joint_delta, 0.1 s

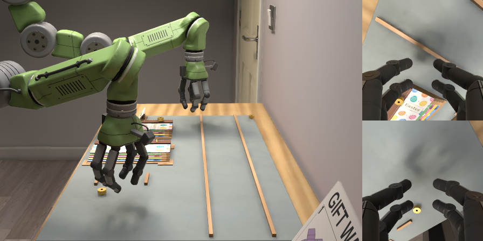R joints 19 -26 86 48 120 151 -130, 433 -312 880, -8 6 -100, -65 -76 0, 31, tips 18 -24 147, 18 23 146, -18 23 146, -18 -23 146. L joints 6 17 49 41 127 139 -119, 598 252 884, 0 0 -100, 50 -87 0, 30, tips 18 23 147, 18 -23 147, -18 -23 147, -18 23 146. Torso joints 685. Base. Camera 575 -1206 1289, -1 95 -30, 100 1 -1

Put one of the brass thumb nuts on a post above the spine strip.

R498499501501499501501501t500500500i500500500m500500500r500500500 L501500499500501499499501t500500500i500500500m500500500r500500500 B500504498
